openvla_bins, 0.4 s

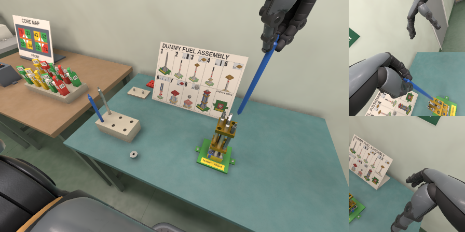R 409 -89 262, -25 61 75, 22 -72 66, 96, tips 17 -13 122, 29 106 123, 6 107 125, -18 107 121. L 181 -135 275, 5 68 73, -90 36 -27, 0, tips 17 -38 123, 25 -59 125, 6 -51 124, -14 -43 56. Base. Head 22 47. Camera 563, 0 -68 -74

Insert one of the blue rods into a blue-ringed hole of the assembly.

128 128 128 128 128 128 255 128 128 128 128 128 128 128 128 128 128 128 128 127 128 128 128 134 132 0 128 128 128 128 128 128 128 128 128 128 128 128 128 128 128 128 128
